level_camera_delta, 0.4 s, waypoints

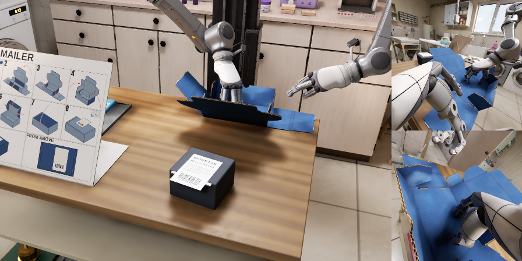R 118 591 1150, -7 100 -3, 29 -1 -96, 48, tips 13 19 134, 26 84 135, 7 83 135, -10 43 72. L 320 505 1098, -52 70 49, 79 17 58, 87, tips 6 32 123, 22 -47 130, 5 -96 125, -11 -43 71. Base. Camera 1410, 1 51 86, 100 -1 0

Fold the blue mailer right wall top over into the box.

R500511503502500500504t500498501i501504501m500500500r500499501 L497534482536473522508t500500500i499505495m500479500r500500500 B500500500
